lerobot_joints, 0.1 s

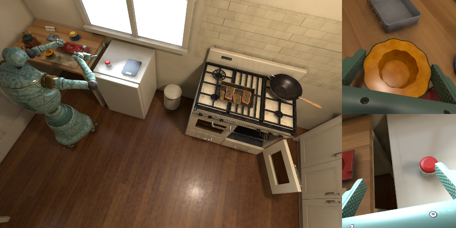R joints 56 70 -33 130 79 -94 -102, 527 -331 1076, 76 0 -65, 0 -100 1, 110. L joints 78 5 -72 45 44 -105 -54, 717 215 910, 49 62 -61, 78 -63 0, 101. Torso joints 296. Base. Camera -561 -1398 2474, 44 8 -90, 26 -96 4
{"right_j1.pos": 55.9, "right_j2.pos": 69.6, "right_j3.pos": -32.8, "right_j4.pos": 130.0, "right_j5.pos": 79.2, "right_j6.pos": -94.3, "right_j7.pos": -102.3, "right_grip.pos": 100, "left_j1.pos": 77.7, "left_j2.pos": 4.9, "left_j3.pos": -71.7, "left_j4.pos": 45.1, "left_j5.pos": 44.3, "left_j6.pos": -105.2, "left_j7.pos": -54.5, "left_grip.pos": 92, "t1.pos": 296.1, "forward.pos": 0.0, "left.pos": 0.0, "turn_left.pos": 0.0}

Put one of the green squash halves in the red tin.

{"right_j1.pos": 55.9, "right_j2.pos": 69.7, "right_j3.pos": -32.7, "right_j4.pos": 130.1, "right_j5.pos": 79.2, "right_j6.pos": -94.3, "right_j7.pos": -102.3, "right_grip.pos": 100, "left_j1.pos": 78.5, "left_j2.pos": 6.1, "left_j3.pos": -69.6, "left_j4.pos": 49.3, "left_j5.pos": 46.0, "left_j6.pos": -109.8, "left_j7.pos": -54.3, "left_grip.pos": 89, "t1.pos": 296.0, "forward.pos": 0.1, "left.pos": -0.1, "turn_left.pos": 0.0}
